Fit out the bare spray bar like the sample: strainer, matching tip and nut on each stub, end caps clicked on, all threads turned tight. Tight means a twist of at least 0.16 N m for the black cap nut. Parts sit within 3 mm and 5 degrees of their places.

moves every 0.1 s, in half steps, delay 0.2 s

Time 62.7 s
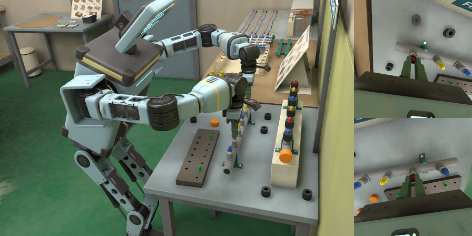C530 R544685532501600499471499404011e480630489 L573686611501600500471500404011e533627678

R500510500
R500508500
hold
hold
R500502500500500500519 L500500500500500500519
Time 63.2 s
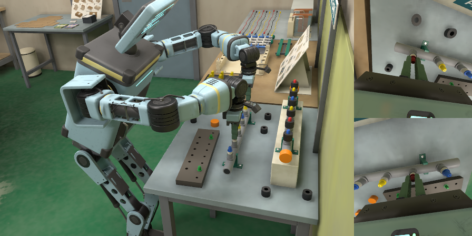C530 R544687532501600499471499404011e480631488 L573687611501600500471500404011e533627678

hold
hold
hold
R500494500 L500496500
R501474496499506498500 L502476499
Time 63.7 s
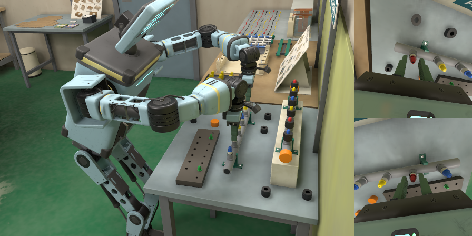C530 R544687532501600499471499404030e480631488 L573687611501600500471500404030e533627678

R503456489501516497512 L508462499500498500522
R509460459502548493500 L534488493500494500500
R518476428503584491500e475480470 L561526488501490502500
R521492419506600487500 L571554487501488502500e517526444
R521498425508602487500 L568562488500486500500e513528445
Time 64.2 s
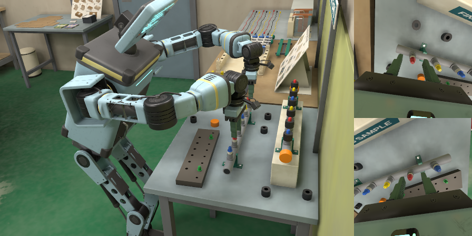C530 R546679524505600499439503421042e477627485 L580685610500600500475500403052e535628673

R517502431511602488500 L558560489499486498500
R516504435513604487500 L547556490499488498500
R517510437515602487500 L534548493499492498500
R519510437519602487500 L524536496
R517510437521602487500 L512520498
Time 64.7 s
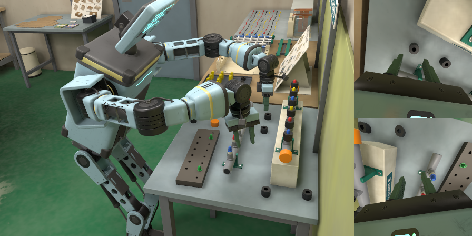C530 R551680505517599500402517507042e470628477 L594700607500600499486499401052e537636659

R516512435521602487500
R516516435525600487500
R518520433527598487500
R519532430530598488500e482518485
R518546433530590488500
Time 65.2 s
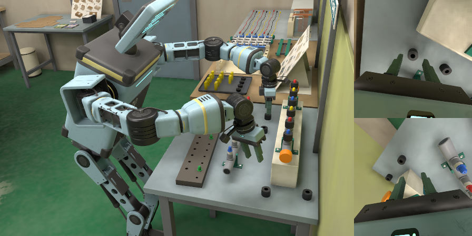C530 R556684487529596500452514587042e465633471 L596703607501600499486499401052e537638657

R511564456520562491500
R502574482509528495500
R501566497504508499500
R501548502500502500500
R501526502
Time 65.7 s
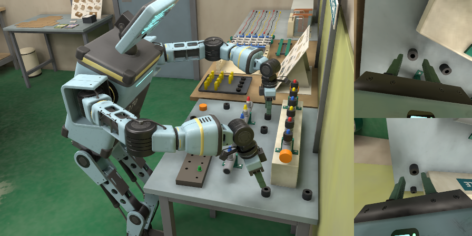C530 R558700477535594501499500600042e463641469 L596703607501600499486499401052e537638657

hold
hold
hold
R500500500 L500504500
R503504501 L500508500
R505508503 L502510499
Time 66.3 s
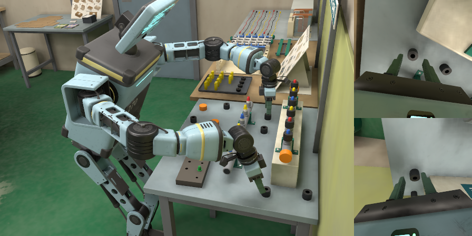C530 R559703477535594500499501600042e463643470 L596703607501600499486499401052e537638657

R507508502 L503510501
R507508502 L503510501
R508508504 L500510500500498500500
R507508502 L500510500
R506508500 L500510500
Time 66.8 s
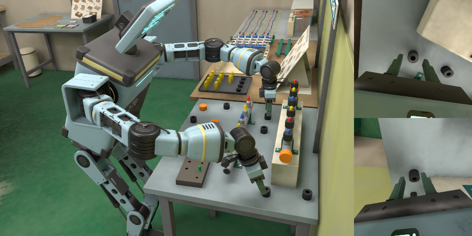C530 R560706478535594500499501600042e465644471 L596706607501600499487499401052e537640657

R505510503 L500510500
R505510503 L500510500
R506508500 L500510500
R506508500 L500510500
R506508500 L500510500
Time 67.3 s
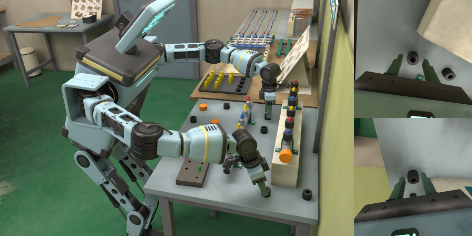C530 R562708478535594500499501600042e467645473 L596708607500600499487499401052e537641656

R506508500 L500510500
R506508500 L500510500
R504510501 L500510500
R504508501 L500508500
L500504500
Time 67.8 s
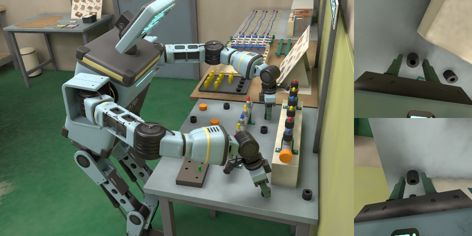C530 R564710478535594500499501600042e468647474 L596711607501600499487499401052e537643656

R500500500
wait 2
R500500500500500500480 L501500502500500500470
hold
L500500500
hold
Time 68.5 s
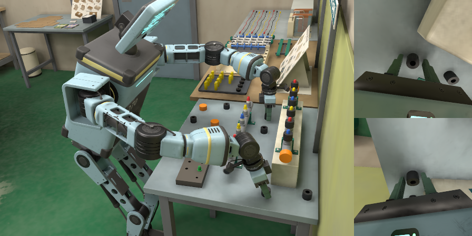C530 R564711478535594500499501600030e469647475 L596712607501600499487499401037e537643656

hold
hold
R500496500500500500490 L500486500500498500490
R500486500 L499460498500492500500e499472504
R500478500 L490434489500476500500e500456506
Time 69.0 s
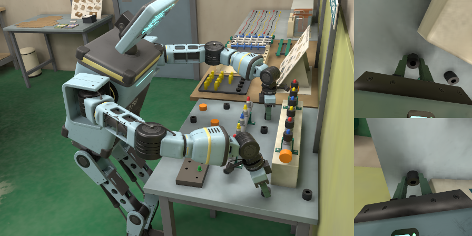C530 R564711478535594500499501600030e469647475 L596711607500600499488499401030e537643656

R500474500 L473416475500454500500
R500472500 L458416463500436500500
R500466500 L448422452500424500500
R500466500 L442436446499418503500e495454491
R500462500500498500500 L438442441499416503500
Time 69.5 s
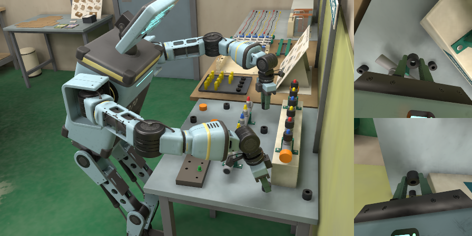C530 R564703478535594500499501600030e468643474 L588690600501600500534499406030e537630658

R497456503500496500500 L435450439500416500500
R491454510501492502500 L430458437500416500500
R484450520501486502500 L430462435498420501500e494466470
R472450530501482502500 L430472437498430501500e494470468
R463450540500476500500 L439484444500446500500e494478468
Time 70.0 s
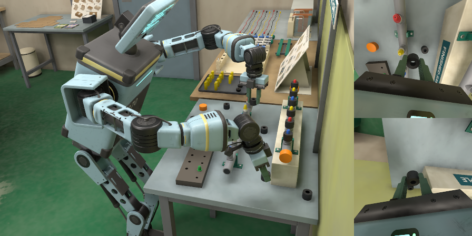C530 R562691480534594502492501600030e466638472 L569677583501600499590499457030e535620652

R454450551500472500500 L454494458500462500500
R446456560501468502500 L470504474499478503500
R440460567501466502500 L485504488499490503500
R438464572501466502500
R436472572502468499500
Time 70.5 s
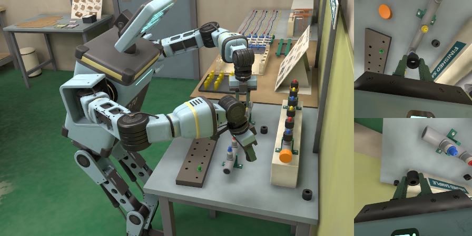C530 R548678495532594510466501594030e457632466 L558675573500600499599500487030e534617647

R439484565502474499500e473492484
R452496552502480499500e482492489 Le500498500
R471504533501488502500
R490500514 L502496499
hold
